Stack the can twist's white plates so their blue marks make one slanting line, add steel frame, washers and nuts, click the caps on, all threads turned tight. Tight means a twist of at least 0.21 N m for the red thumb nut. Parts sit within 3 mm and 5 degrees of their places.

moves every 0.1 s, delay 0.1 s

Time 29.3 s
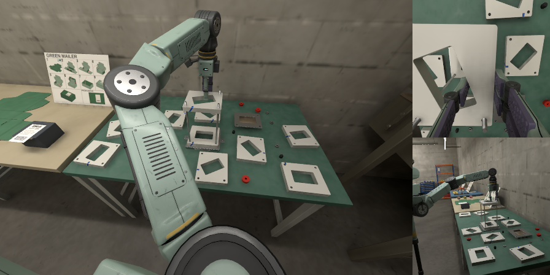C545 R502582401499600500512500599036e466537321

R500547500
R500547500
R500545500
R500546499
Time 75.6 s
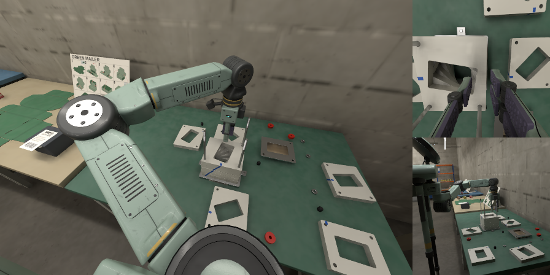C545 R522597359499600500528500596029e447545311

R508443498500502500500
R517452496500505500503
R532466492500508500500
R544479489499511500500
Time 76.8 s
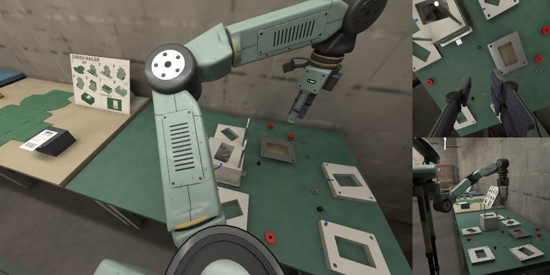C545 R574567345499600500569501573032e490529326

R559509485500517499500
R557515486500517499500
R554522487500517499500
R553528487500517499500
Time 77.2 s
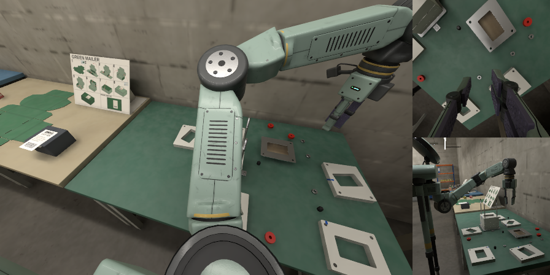C545 R599570339499600500585501553032e513531329

R549535489501517499500
R546541489501516499500
R545546489500516499500
R545548489500517499500
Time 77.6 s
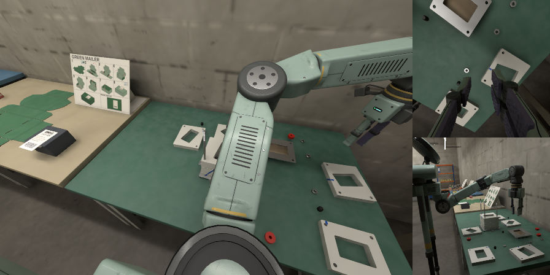C545 R620583333499600500595501531032e532539328

R543547491501517499500
R543547490501517499500
R544547490500516499500
R543548490500516499500
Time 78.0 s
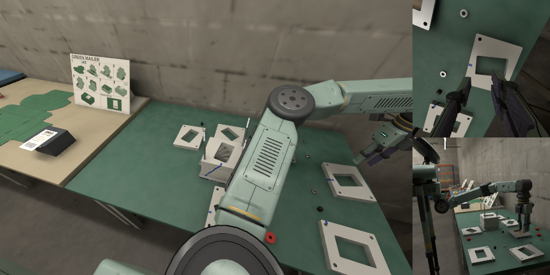C545 R639603328499600500600501506032e550551325

R539548491500515498500
R533544493501513498500
R520532497501508499500
R509521500
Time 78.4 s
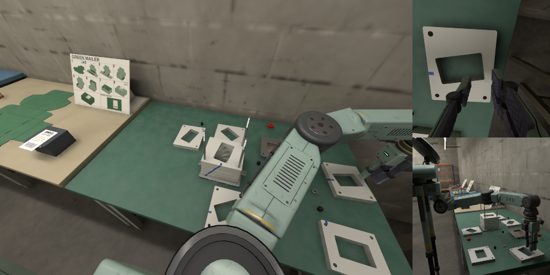C545 R656623324500600499599500484032e566563316

R502510502
hold
hold
hold
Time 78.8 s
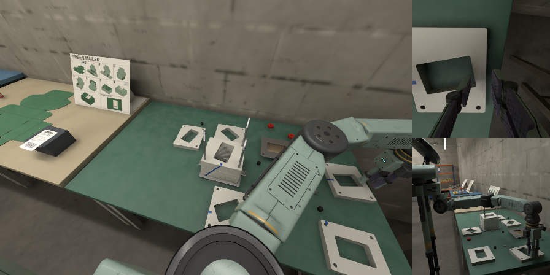C545 R658628324500600500598500481032e568566315

R498507501
R498514502
R498516501
R499513500
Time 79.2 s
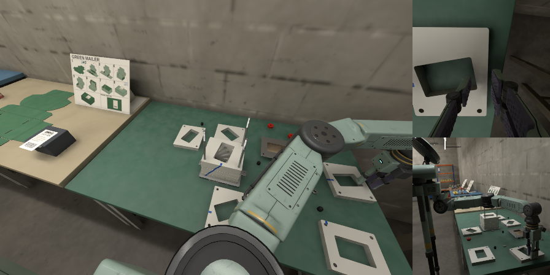C545 R658631324500600500598500482032e568567316

R500509500
R500506501
R500503500
R500501500
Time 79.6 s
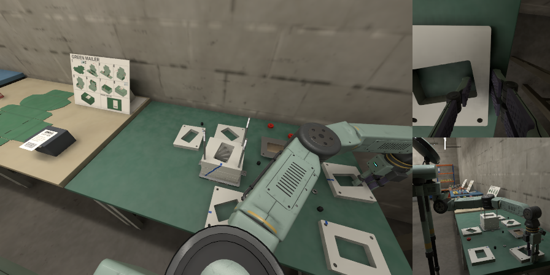C545 R658635324500600500598500482032e568569316

R500501500500501500468
hold
hold
hold
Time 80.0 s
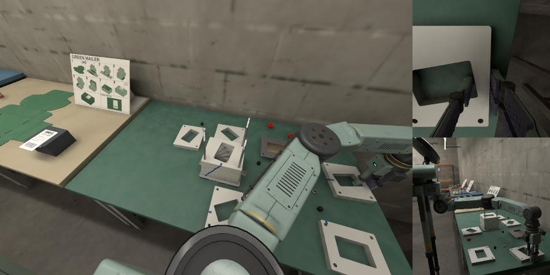C545 R658635324500600500598500481023e568569316

hold
hold
hold
hold
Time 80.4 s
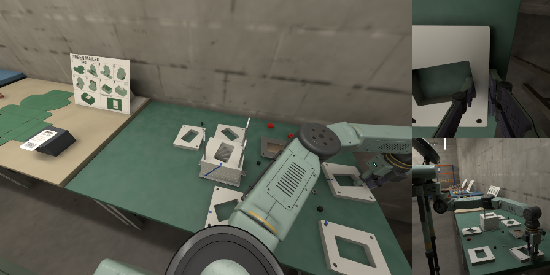C545 R658635324500600500598500481020e568569316

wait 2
R500496500
R500490500
R497478501501498500500
R491468502501496500500
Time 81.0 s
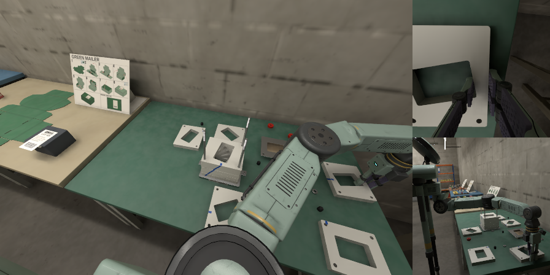C545 R657634324500600500598500481020e567568316

R477462506500493500500
R463461510499488501500
R453460513499484501500
R450461512500483501500e453478523
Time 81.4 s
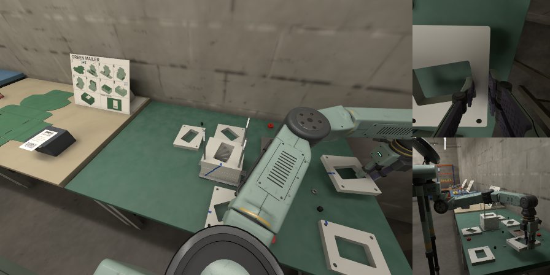C545 R649619326501600501600499492020e557559323

R448460513500483501500e450479520
R449461513499483501500e452477514
R448460514499482502500
R449460513499482502500
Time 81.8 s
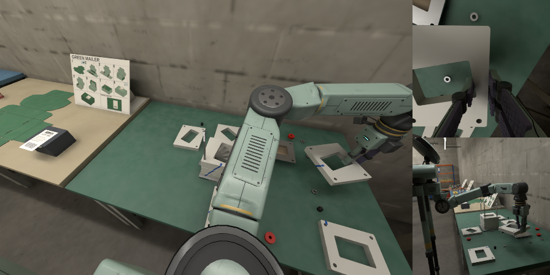C545 R628604332502600501599498517020e536550331

R449460513499483501500
R448461513500483501500
R448462513500483501500
R448462513499482501500
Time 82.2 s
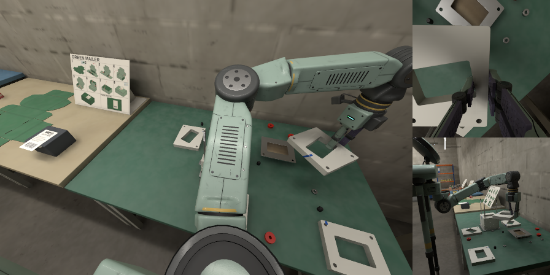C545 R606587337501600501591498541020e516540332

R448465513499482501500
R448469513499483501500e459494494
R446474514499483501500e459504497
R443479515499483501500e457503493
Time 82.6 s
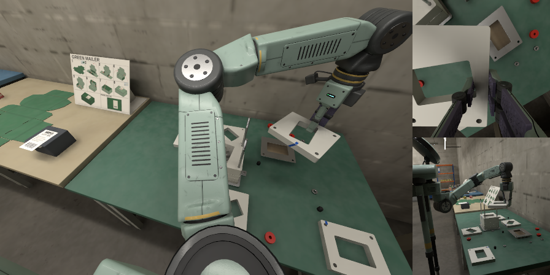C545 R584573343501600501578498563020e496533329

R441485515499483501500e455498487
R440489515499482501500e454499484
R437494516499482501500
R438498516499483501500
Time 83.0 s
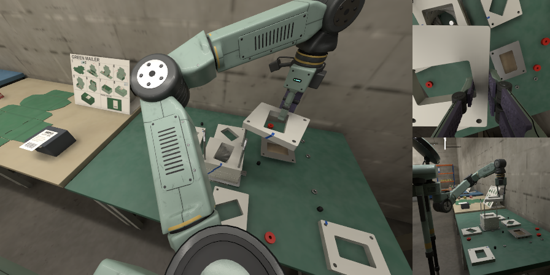C545 R559566349501600501559499581020e476534324

R439499516500483501500
R441500516500484501500
R450502513499486501500e470499477
R465505509499490501500
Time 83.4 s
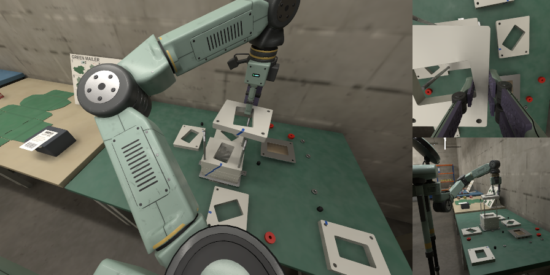C545 R533566356500600502537498593020e458535315

R481506505
R493506502500498501500
hold
hold
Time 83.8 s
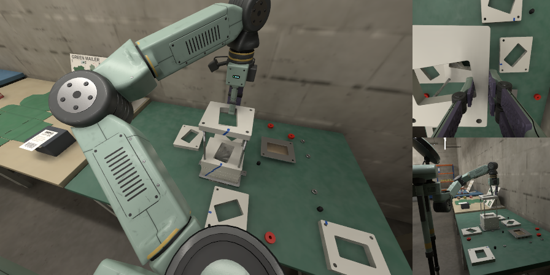C545 R524568359500600501528499596020e452535310

R500499499499500500500
hold
R500499500
R501499500
R501500500499500500500
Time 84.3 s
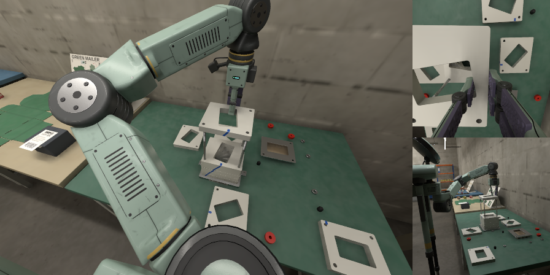C545 R524569358500600501528499596020e452535310

R501502499
R500504499498500500500
R500505499
R500506500
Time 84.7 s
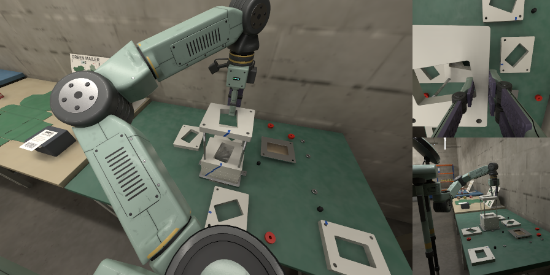C545 R524570358500600500528500596020e452536311

R500505500
R500503500
hold
hold
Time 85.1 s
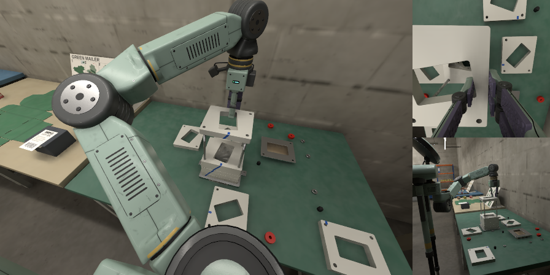C545 R524572358500600499528501596020e452537311

hold
R500504500
R500510500
R500520500
R500529500
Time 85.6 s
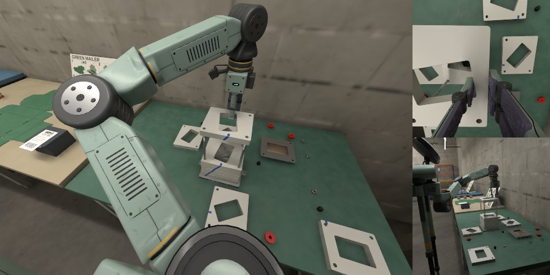C545 R524574358500600499528501596020e451538311

R500538500
R500543500e491523504
R499545500
R499542500
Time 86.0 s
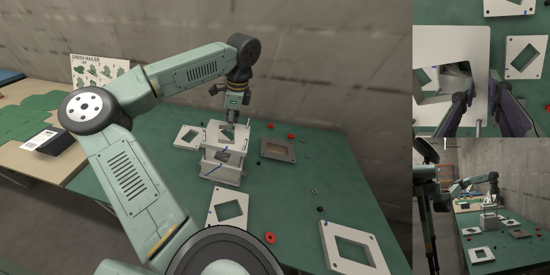C545 R524590358500600499528501596020e448545312

R500534499
R500525499
R500514500
R500506500
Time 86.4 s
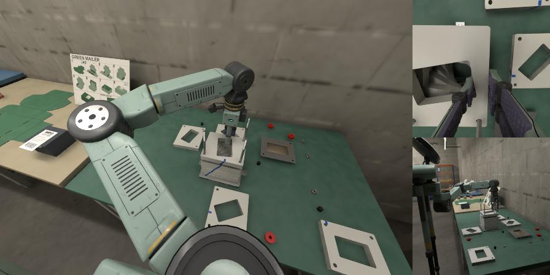C545 R524605358500600499528501596020e446552313

R500502500
R500501500500500500510
R500501500500500500508
hold
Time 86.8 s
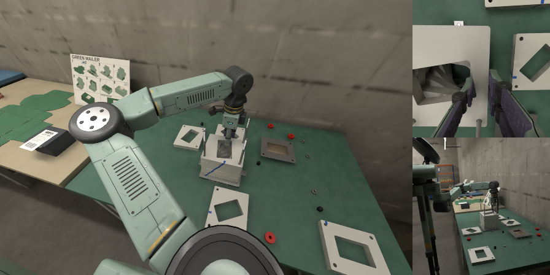C545 R524607358500600500528500596020e446552313

hold
hold
hold
R500492500
R500484500
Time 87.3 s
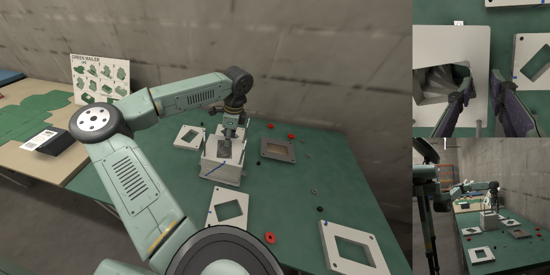C545 R524607358500600499528501596028e446553313

R500480500
R500483500
R500489500
hold
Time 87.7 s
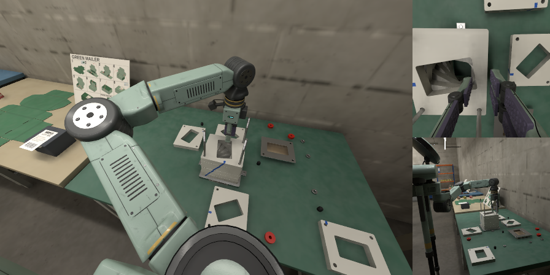C545 R524600358500600500528500596028e447549313

hold
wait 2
B499501500
B498505500
B495512500
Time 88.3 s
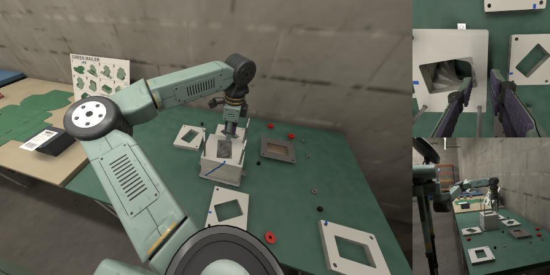C545 R524599358500600499528501596028e447549313

B491521500
B488529500
B487535500
B486537500
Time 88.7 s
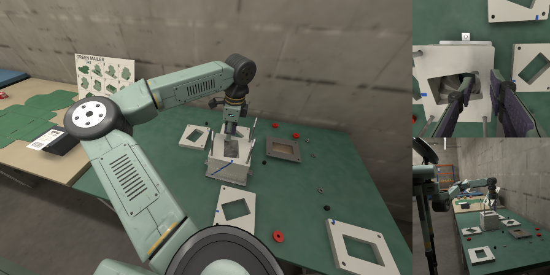C545 R524599358500600499528501596028e447549313

B486536500
B486534501
B488529501
B491522500
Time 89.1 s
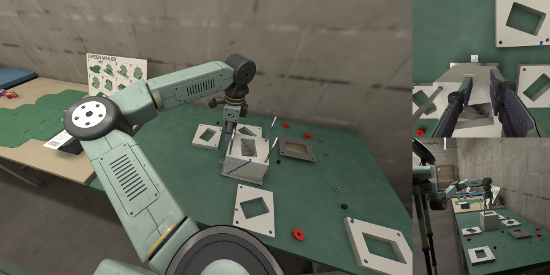C545 R524599358500600499528501596028e447549313

B495514500
hold
hold
hold
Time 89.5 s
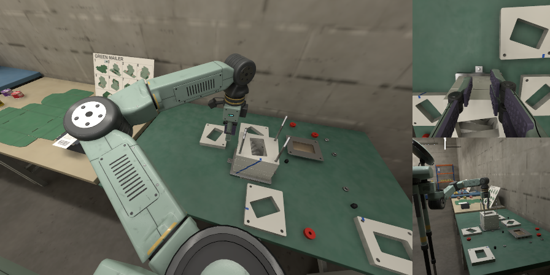C545 R524599358500600499528500596028e447549313

hold
hold
hold
hold
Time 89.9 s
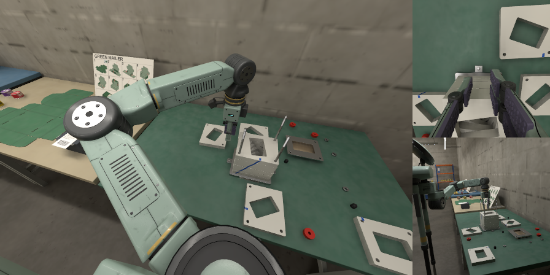C545 R524599358500600499528501596028e447549313

R500493500
R500484500
R500469500
R501458499
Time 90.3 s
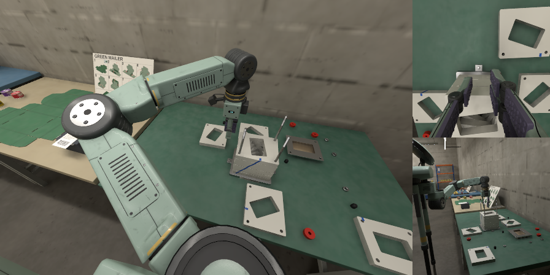C545 R524594358500600499528501596028e447547312

R501450499
R502450497500502500500
R507456490500505500500
R514466481500509500503e510487501
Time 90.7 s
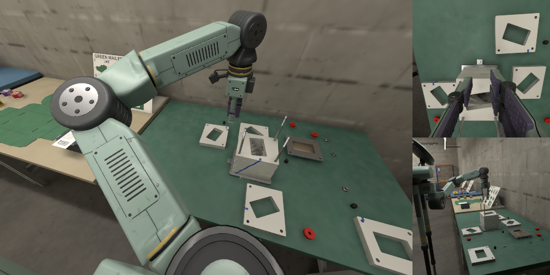C545 R525574357500600500530500596028e451538311

R523479469500514501500
R529489460499519501500
R533496455499521500500
R535500451500523500500
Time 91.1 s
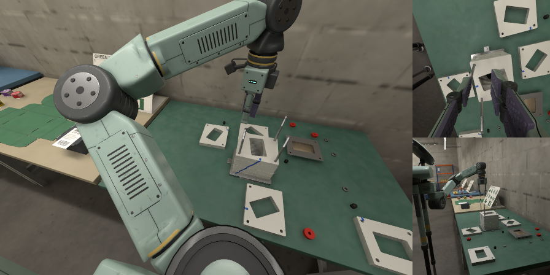C545 R535566344499600500550500587031e455533311

R535503451500523500500e518499512
R534505453499523500500e521501515
R532511457499524499500
R528518462499523499500
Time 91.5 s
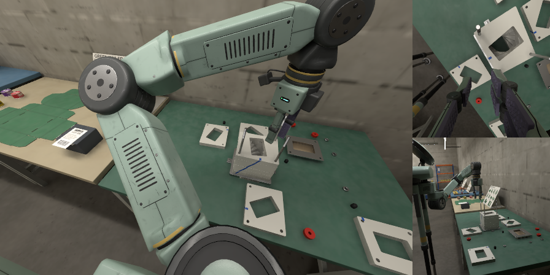C545 R549567323499600501576500565031e462532316

R525527466499524500500
R521534472499523500500
R517542477499523499500e517522520
R514549481499523499500e515528521
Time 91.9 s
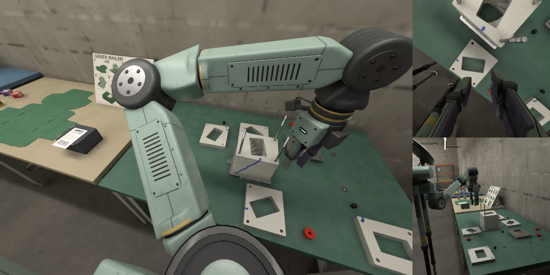C545 R559579310499600500594501535031e471535323

R511554485500523499500e514531519
R509557487500523500500
R508558488500523500500
R509558489500523499500
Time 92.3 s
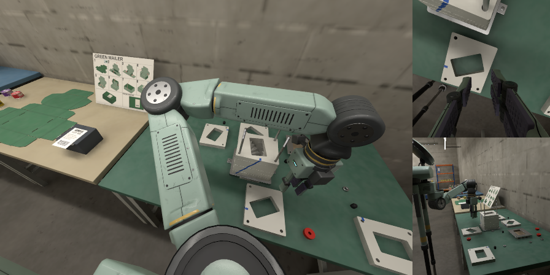C545 R564603303499600500600501501031e478547331

R508554490500520499500
R506547492500515499500e511528509
R503534495500509499500
R501519498500504499500
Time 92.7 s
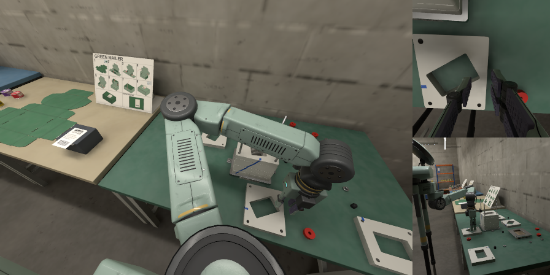C545 R567625299499600500597500475031e484559336

R500508500
R500503500
hold
hold
hold
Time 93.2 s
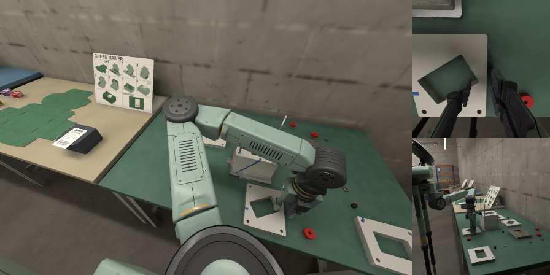C545 R567628299500600500596500473031e485562337

hold
R500500501
R500500502
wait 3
R500503500
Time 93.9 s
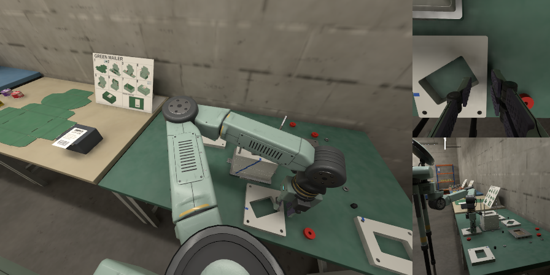C545 R567628299500600500596500473031e484562337

R500507500
R500512499
R500516499
R500514499
